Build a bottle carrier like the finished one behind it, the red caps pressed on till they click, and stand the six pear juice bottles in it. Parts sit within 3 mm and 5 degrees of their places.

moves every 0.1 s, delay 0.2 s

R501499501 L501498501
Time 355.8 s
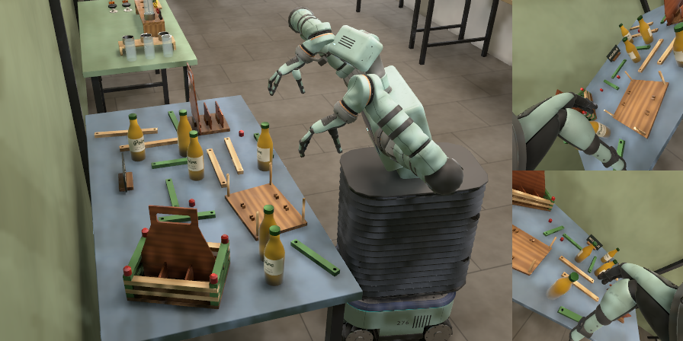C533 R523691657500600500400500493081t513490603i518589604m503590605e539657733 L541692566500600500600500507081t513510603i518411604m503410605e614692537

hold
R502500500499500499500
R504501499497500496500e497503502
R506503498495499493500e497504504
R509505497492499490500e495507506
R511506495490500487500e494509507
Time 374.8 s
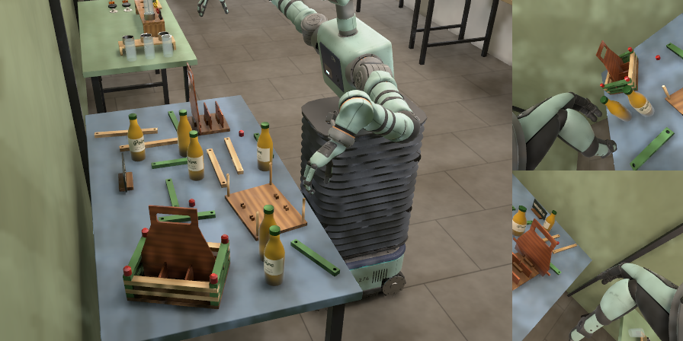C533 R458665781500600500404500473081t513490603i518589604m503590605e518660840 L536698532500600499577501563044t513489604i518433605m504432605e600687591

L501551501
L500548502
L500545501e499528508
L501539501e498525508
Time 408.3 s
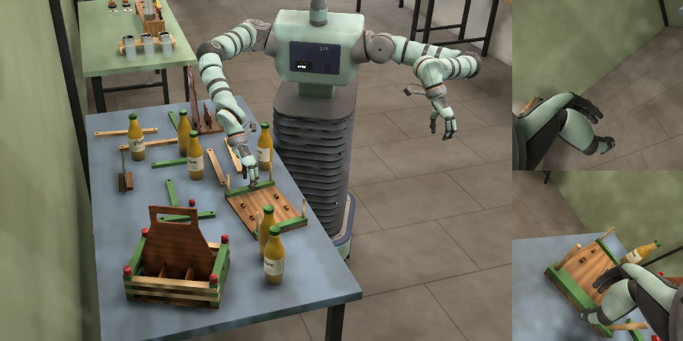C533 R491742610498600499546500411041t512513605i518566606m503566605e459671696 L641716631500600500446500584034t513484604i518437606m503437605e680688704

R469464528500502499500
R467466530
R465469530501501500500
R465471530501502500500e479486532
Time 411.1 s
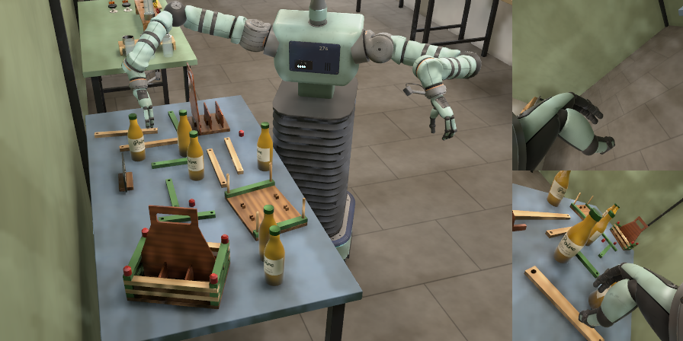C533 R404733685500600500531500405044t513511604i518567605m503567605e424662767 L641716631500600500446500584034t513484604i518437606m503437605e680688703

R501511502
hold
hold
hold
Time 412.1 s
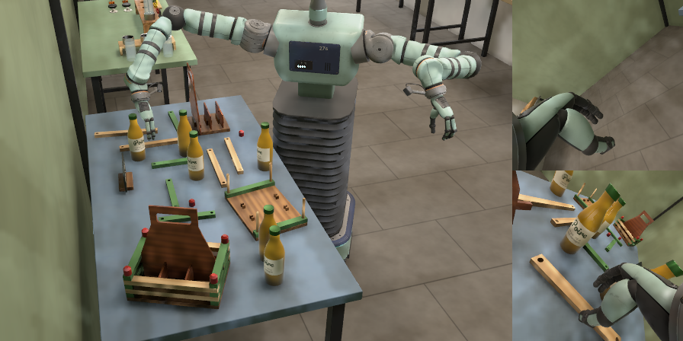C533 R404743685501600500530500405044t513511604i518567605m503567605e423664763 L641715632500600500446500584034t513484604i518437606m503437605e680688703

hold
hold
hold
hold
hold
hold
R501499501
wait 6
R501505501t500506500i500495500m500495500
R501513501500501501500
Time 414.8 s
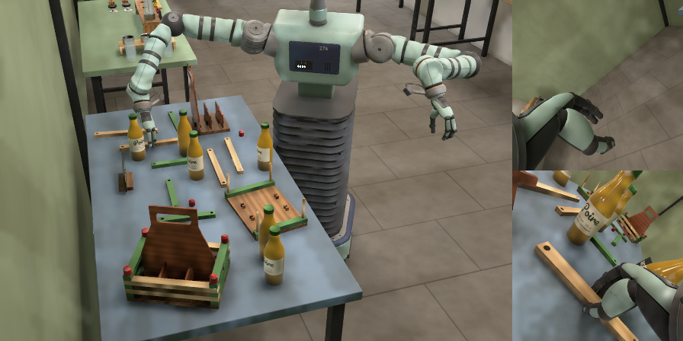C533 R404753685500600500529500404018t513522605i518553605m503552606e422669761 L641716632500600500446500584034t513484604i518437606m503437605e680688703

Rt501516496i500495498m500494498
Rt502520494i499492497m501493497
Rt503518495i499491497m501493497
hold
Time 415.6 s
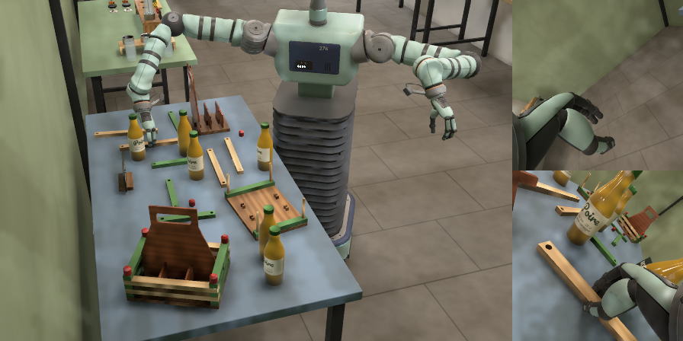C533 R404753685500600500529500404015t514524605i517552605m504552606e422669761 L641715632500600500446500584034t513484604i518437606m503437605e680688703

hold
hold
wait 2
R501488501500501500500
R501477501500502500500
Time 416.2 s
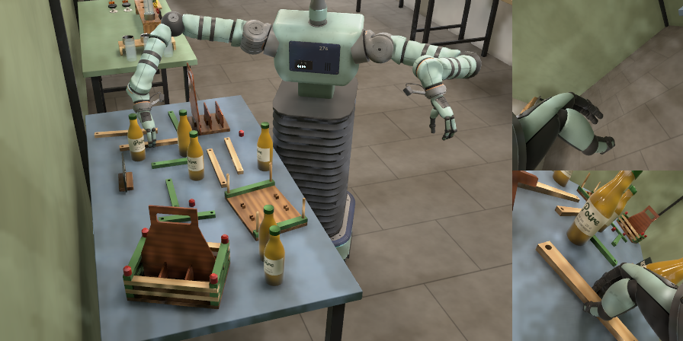C533 R404753685500600500529500404015t513524605i517552605m504552606e422669761 L641716632500600500446500584034t513484604i518437606m503437605e680688703

R502465501500505500500
R504455500500509500500
R507448500500511500500
R511446500500512500500
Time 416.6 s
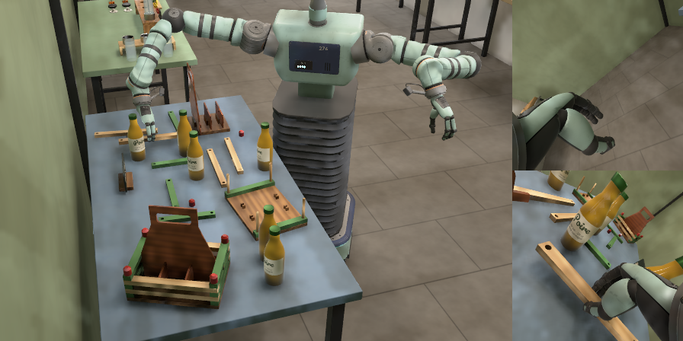C533 R405742685500600500524500403015t513524605i517552605m504552606e423664768 L641715631500600500446500584034t513484604i518437606m503437605e680688703

R516447499499512499500
R521449499500512499500
R529454498500513499500
R537460497500513499500
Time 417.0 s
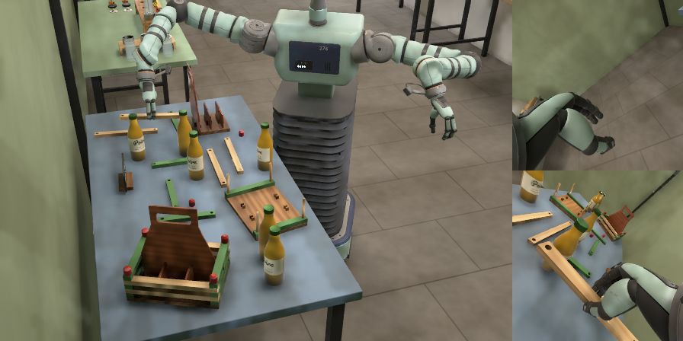C533 R409722684499600499508499400015t513524605i517552605m504552606e426659775 L641715632500600500446500584034t513484604i518437606m503437605e680688703

R544469497500512499500
R548477496500512499500
R552486495500512499500
R554493494500513499500
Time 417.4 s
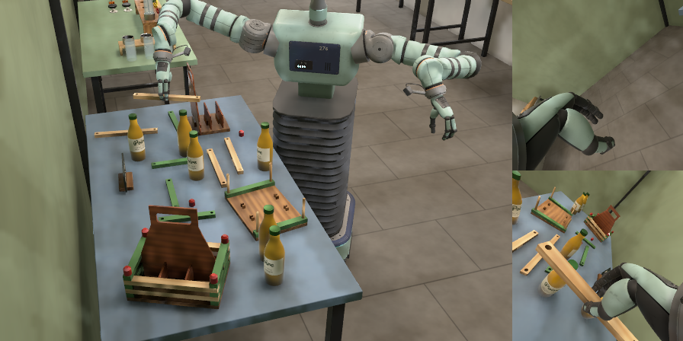C533 R424705683499600500490500401015t513524605i517552605m504552606e427657780 L641716632500600500446500584034t513484604i518437606m503437605e680688703

R554497492500513499500
R554497489500512499500
R553497486500512499500
R551497483500513499500
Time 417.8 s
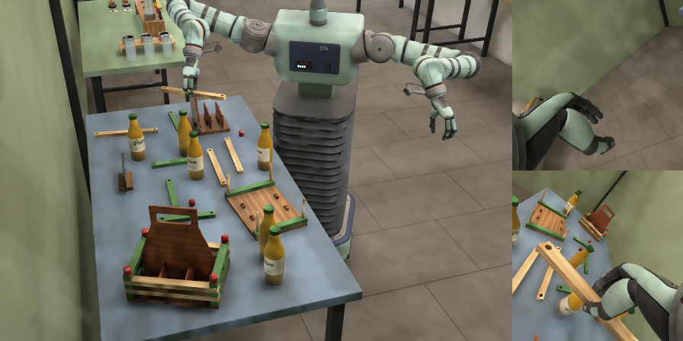C533 R448701680499600500471500404015t513524605i517552605m504552606e426657771 L641716632500600500446500584034t513484604i518437606m503437605e680688703

R549498479500513499500
R548498475500512499500e519498429
R545497471499512500500e528492433
R542496468499512500500
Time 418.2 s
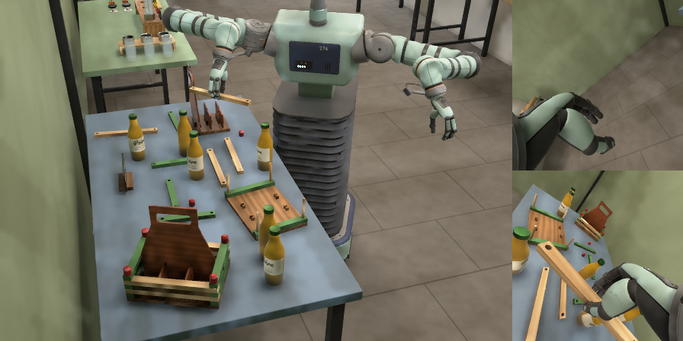C533 R470701672500600500454500411015t513524605i517552605m504552606e426660744 L641716631500600500446500584034t513484604i518437606m503437605e680688703

R539497464499512500500
R536497460499513500500
R532497457499513499500
R528498456499512499500
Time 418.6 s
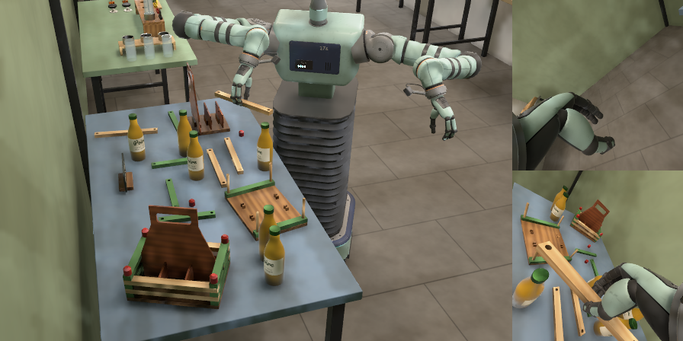C533 R489700657499600500438500421015t513524605i517552605m504552606e441656717 L641716631500600500446500584034t513484604i518437606m503437605e680688704

R526498455499512499500
R525498455499512499500
R523499457499511499500
R521501459499510500500
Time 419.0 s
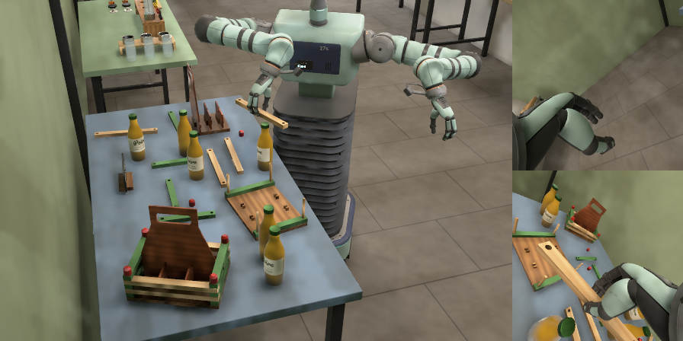C533 R504699634500600501423500436015t513524605i517552605m504552606e467654697 L641716631500600500446500584034t513484604i518437606m503437605e680688704

R518503464499509500500
R515504470498508499500
R511507478498507499500
R507510485499505499500
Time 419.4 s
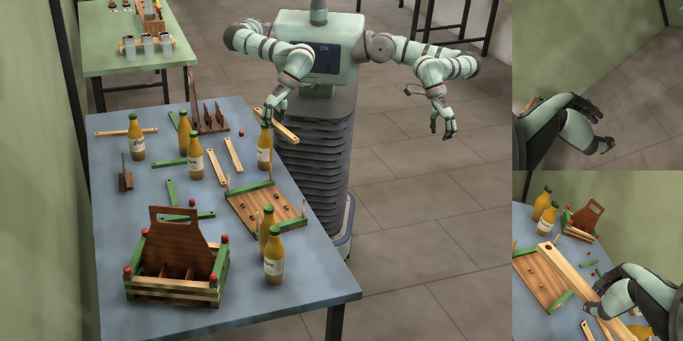C533 R514700617499600501414500448015t513524605i517552605m504552606e491660689 L641716631500600500446500584034t513484604i518437606m503437605e680688704

R502507493499503499500
hold
hold
hold
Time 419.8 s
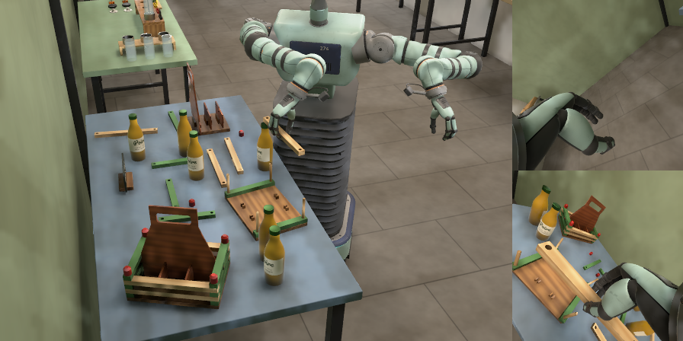C533 R517703611500600500411500454015t513524605i517552605m504552606e500664688 L641716631500600500446500584034t513484604i518437606m503437605e680688704

hold
hold
hold
R497499503
hold
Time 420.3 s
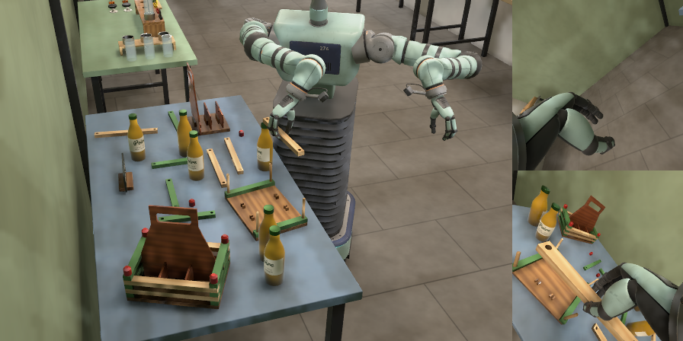C533 R517703611500600500411500454015t513524605i517552605m504552606e499664687 L641716631500600500446500584034t513484604i518437606m503437605e680688704

hold
hold
hold
B504502500
B514509498
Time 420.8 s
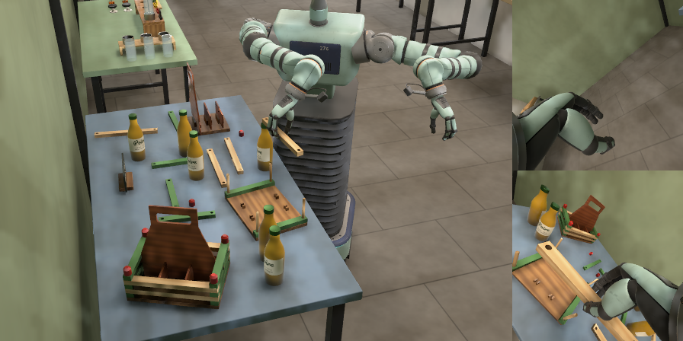C533 R516704611500600500411500454015t513524605i517552605m504552606e498664687 L641716631500600500446500584034t513484604i518437606m503437605e680688704

B527516496
B534521495
B534521495
B525515496
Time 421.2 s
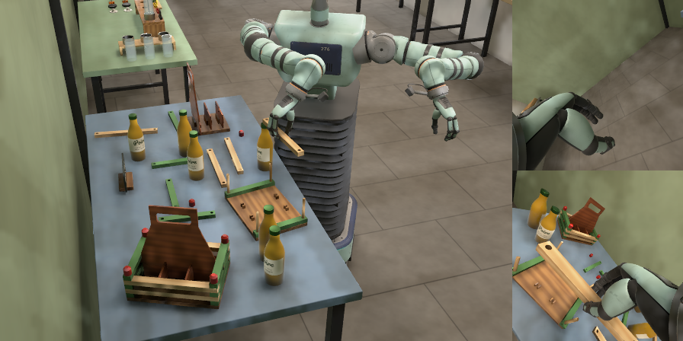C533 R517703607500600499411500455015t513524605i517552605m504552606e501664681 L642714626500600500446501584034t513484604i518437606m503437605e682688696

B511507499
hold
hold
hold
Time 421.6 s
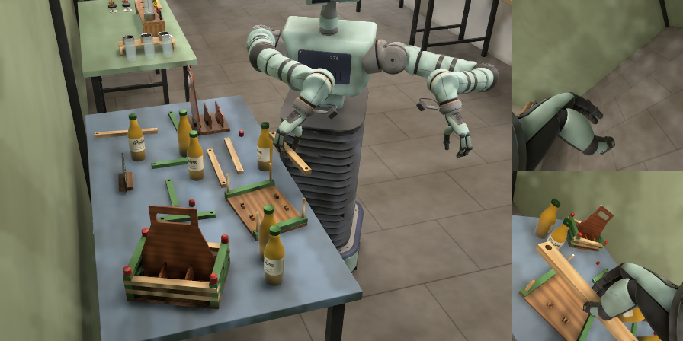C533 R521705591500600501410500456015t513524605i517552605m504552606e502663670 L646717609500600501447499585034t513484604i518437606m503437605e685687683

hold
hold
hold
hold
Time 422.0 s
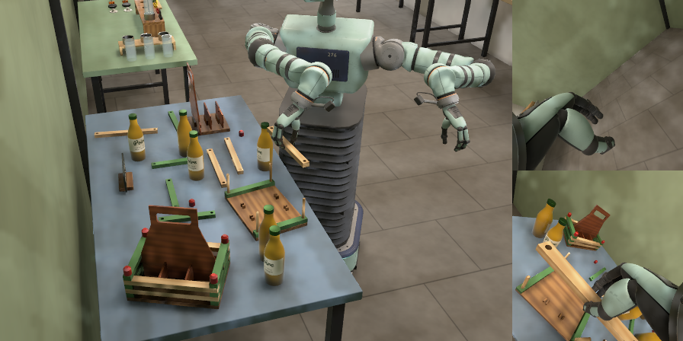C533 R520703594500600500410500455015t513524605i517552605m504552606e504664670 L645715613500600500447500585034t513484604i518437606m503437605e685688684

hold
hold
R499505502
R499513501
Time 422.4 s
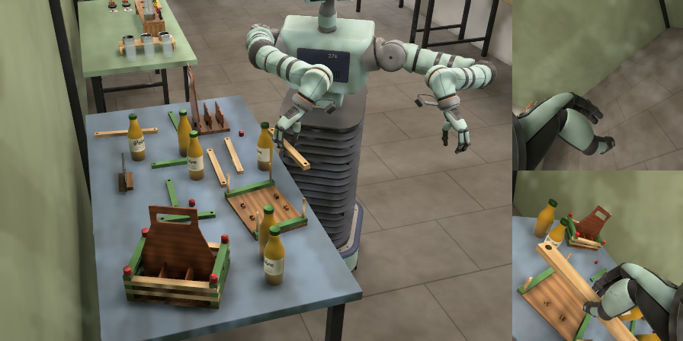C533 R520703594500600500411500455015t513524605i517552605m504552606e503663670 L645715612500600500447500585034t513484604i518437606m503437605e685688684

R499523501
R499531502
R499532502
R499530502
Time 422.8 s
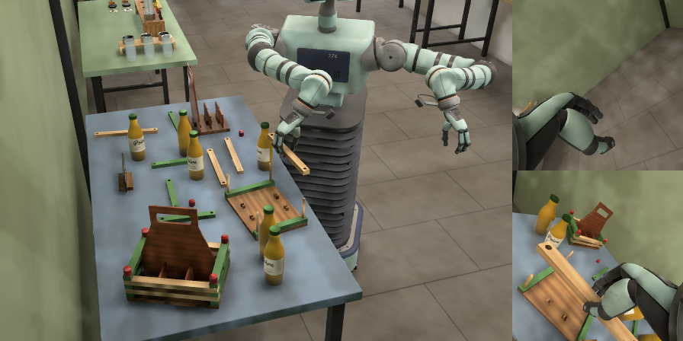C533 R520710593500600500410500455015t513524605i517552605m504552606e502667670 L645716612500600500447500585034t513484604i518437606m503437605e685688683

R499524503
R499518502
R499509502
hold
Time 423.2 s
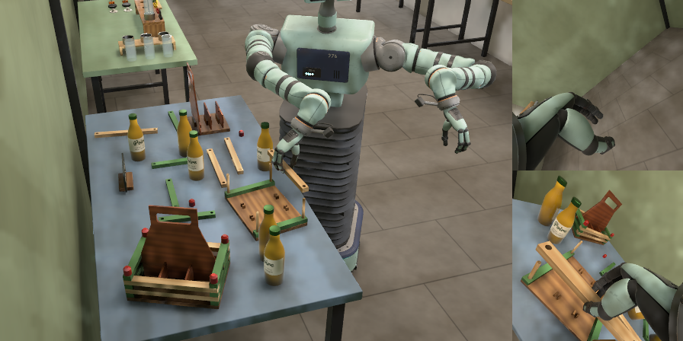C533 R520724594500600500410500455015t513524605i517552605m504552606e501675669 L645716612500600500447500585034t513484604i518437606m503437605e685688684

hold
hold
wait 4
R499501502501499500500
R499503502501498499500
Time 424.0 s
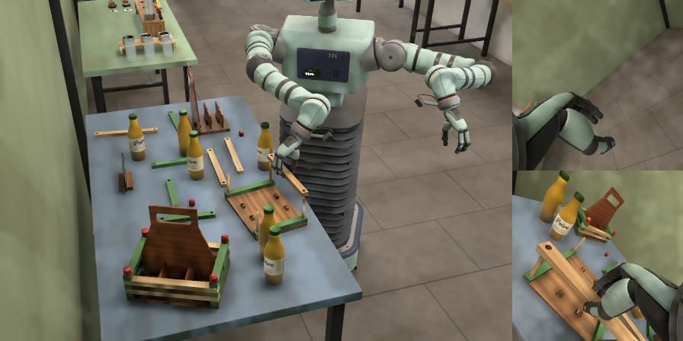C533 R520726593500600500410500455015t513524605i517552605m504552606e501675669 L645716612500600500447500585034t513484604i518437606m503437605e685688684

R499503502
R499503502
R499505502
R499506503
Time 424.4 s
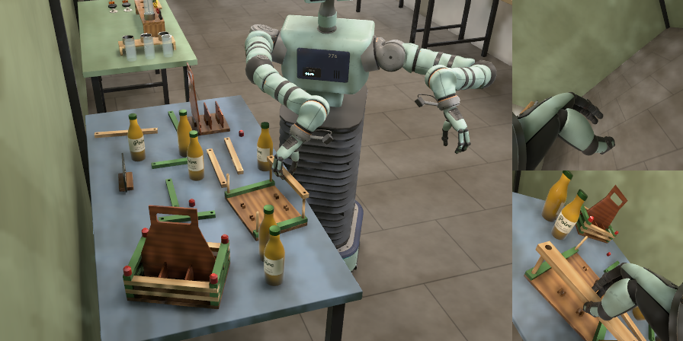C533 R520728593501600501411501454015t513524605i517552605m504552606e501676669 L645716612500600500447500585034t513484604i518437606m503437605e685688684

R499503503
R499500502
hold
hold
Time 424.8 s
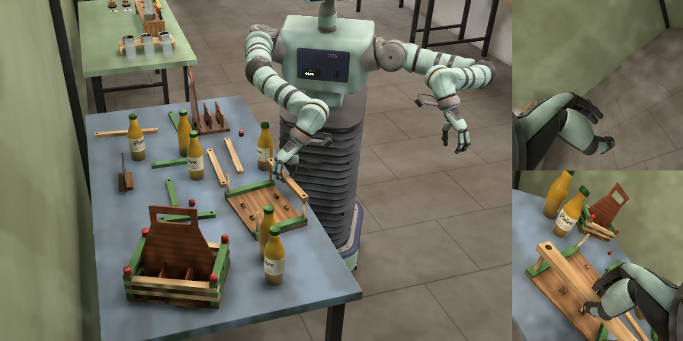C533 R520730594501600501411501454015t513524605i517552605m504552606e500677669 L645716612500600500447500585034t513484604i518437606m503437605e685688684

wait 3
R500511502
R500525503
R500530503
R499528502
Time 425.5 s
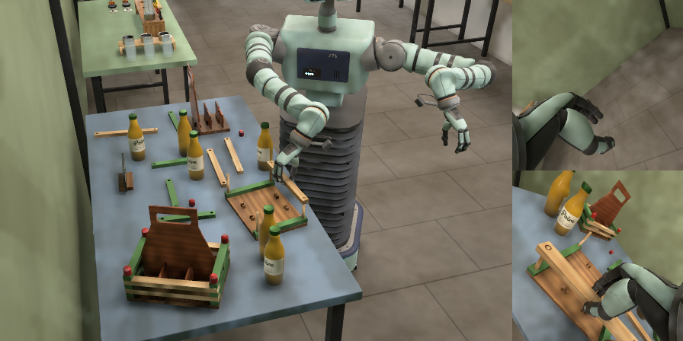C533 R520734594501600501411501454015t513524605i517552605m504552606e501679669 L645716612500600500447500585034t513484604i518437606m503437605e685688684

R499520502
R500511502
hold
R499500503
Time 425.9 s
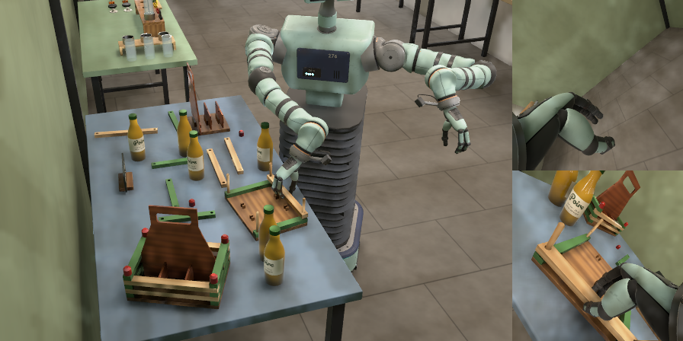C533 R520746594501600501411501454015t513524605i517552605m504552606e503686669 L645716612500600500447500585034t513484604i518437606m503437605e685688684

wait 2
R500498502t502513497i500493498m500495498
R500497502t500504499i500498499m500498499
Rt500499500i500501500m500501500
R499498502t500499500i500501500m500501500
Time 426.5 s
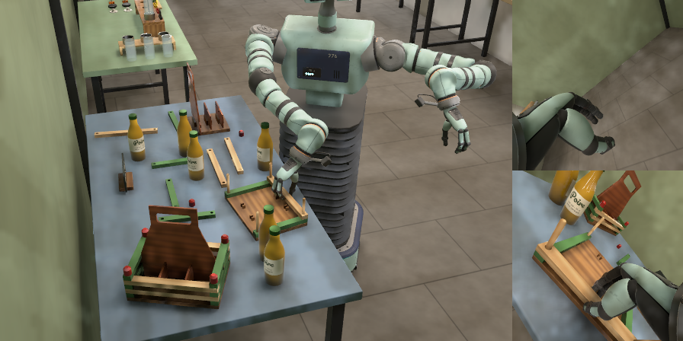C533 R520746594501600501411501454016t513524605i518553605m504552606e503687669 L645716612500600500447500585034t513484604i518437606m503437605e685688684

Rt500498500i500502500m500502500
Rt500498500i500502500m500502500
Rt500495500i500505500m500507500
Rt500493500i500508500m500509500
Rt500495499m500507499
hold
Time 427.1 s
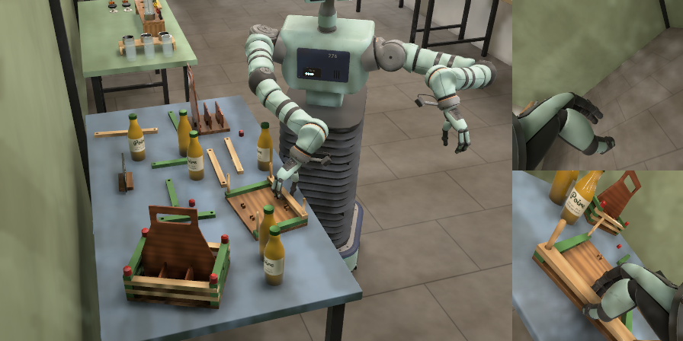C533 R520746594501600501411501454025t513520605i518557605m504557606e503687669 L645716612500600500447500585034t513484604i518437606m503437605e685688684

hold
R499488502m500501500
R499477503t500495500i500505500m500505500
R496467506e490479500
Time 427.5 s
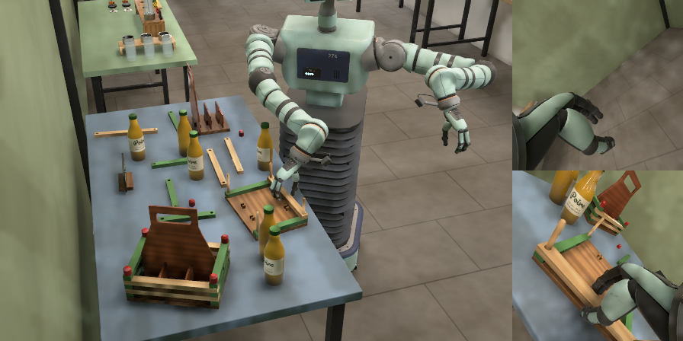C533 R520746594501600501411501454034t513516604i518563605m504563605e503687669 L645716612500600500447500585034t513484604i518437606m503437605e685688684

R493459511500499500500e481472501
R487457520e469469504
R480460528
R475467535500499500500
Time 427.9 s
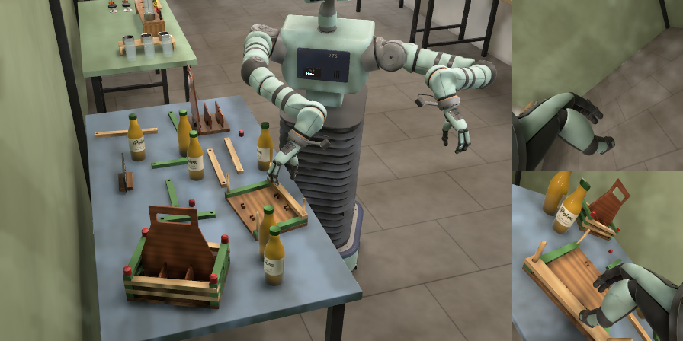C533 R518731597501600500412501453043t513512604i518567605m504567605e497678669 L645716612500600500447500585034t513484604i518437606m503437605e685688684

R472474540
R470480543
R469485544
R469489544502500500500
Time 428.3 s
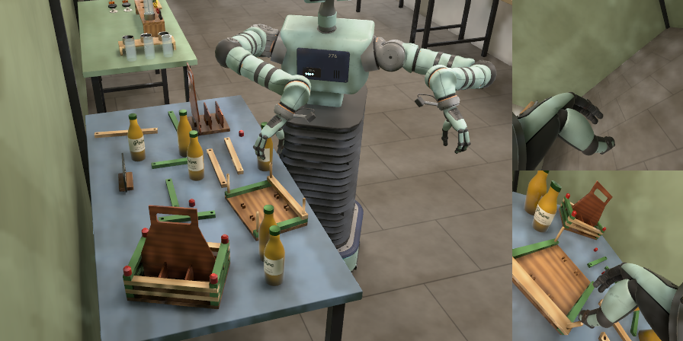C533 R507718612501600499412500452044t513511604i518567605m504567605e477664675 L645716612500600500447500585034t513484604i518437606m503437605e685688684

R469491545501499500500
R468494545
R468496545
R471498542501500501500
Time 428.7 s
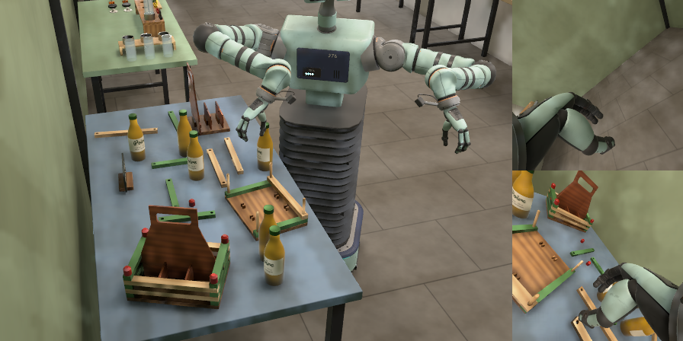C533 R494714631501600499413500451044t513511604i518567605m504567605e459656687 L645716612500600500447500585034t513484604i518437606m503437605e685688684

R473501539
R476505534
R481509528501500500500
R486513519
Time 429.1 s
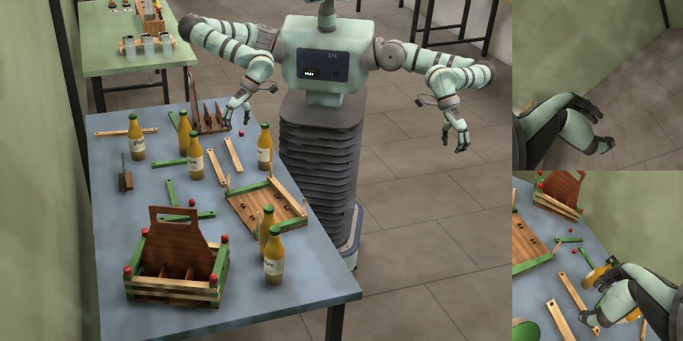C533 R482714648500600499413499450044t513511604i518567605m504567605e445653703 L645716612500600500447500585034t513484604i518437606m503437605e685688684

R491514512e491513507
R496509506e496510501
hold
hold
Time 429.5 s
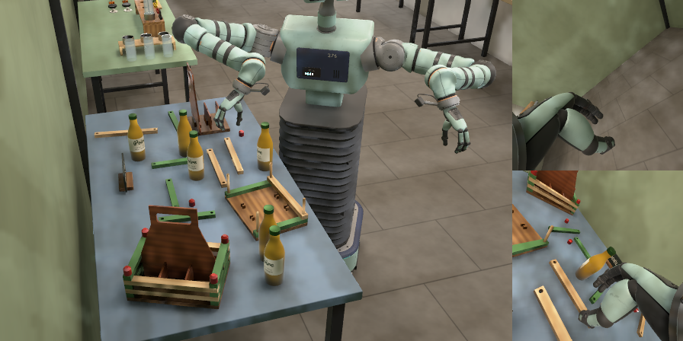C533 R477720655500600500413500450044t513511604i518567605m504567605e439657711 L645716612500600500447500585034t513484604i518437606m503437605e685688683

R500499502500499500500
hold
R500499501500500500500
hold
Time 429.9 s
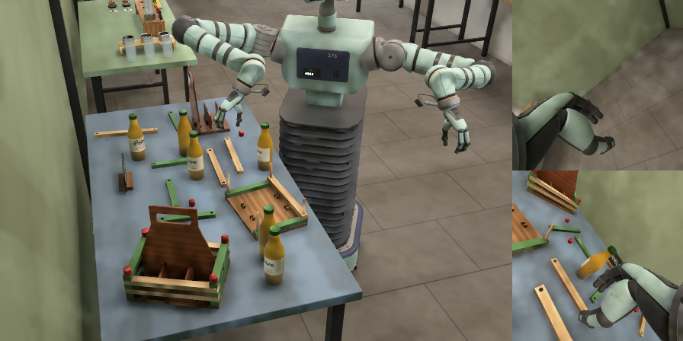C533 R476720655500600500414500450044t513511604i518567605m504567605e439658711 L645716612500600500447500585034t513484604i518437606m503437605e685688683

R500498501 L500497501
R499492502e501493501 L500492502e501479502
R499484502499500500500e504483503 L500484503499500500500e502457506
R500477503e505476504 L500476504e500454506
